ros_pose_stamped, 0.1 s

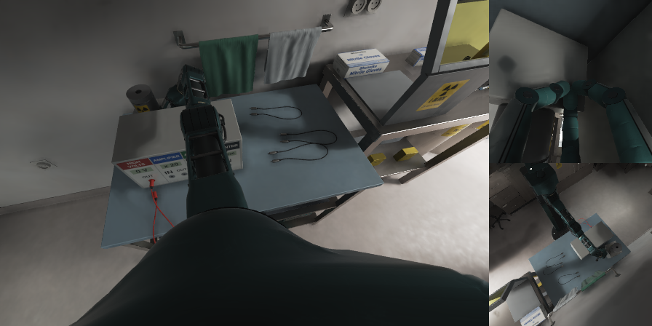R 710 168 103, -12 64 -76, -97 9 23, 0, tips 0 -10 153, 9 5 153, -4 2 151. Base. Camera 92 -24 663, 50 -11 -86, -22 -98 -1
pose: {position: {x: 0.7097, y: 0.1680, z: 0.1027}, orientation: {x: -0.602, y: 0.718, z: 0.304, w: 0.172}}
gripper: {position: 0.0001}
thumb: {thumb_x: 0.0000, thumb_y: -0.0099, thumb_z: 0.1532}
index: {index_x: 0.0094, index_y: 0.0054, index_z: 0.1530}
middle: {middle_x: -0.0038, middle_y: 0.0022, middle_z: 0.1507}
base: {forward: 0.0000, left: 0.0000, turn_left: 0.000}

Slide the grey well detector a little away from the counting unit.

pose: {position: {x: 0.7104, y: 0.1796, z: 0.1082}, orientation: {x: -0.602, y: 0.714, z: 0.309, w: 0.179}}
gripper: {position: 0.0134}
thumb: {thumb_x: 0.0000, thumb_y: -0.0082, thumb_z: 0.1525}
index: {index_x: 0.0077, index_y: 0.0040, index_z: 0.1521}
middle: {middle_x: -0.0241, middle_y: 0.0142, middle_z: 0.1586}
base: {forward: -0.0001, left: 0.0000, turn_left: 0.000}
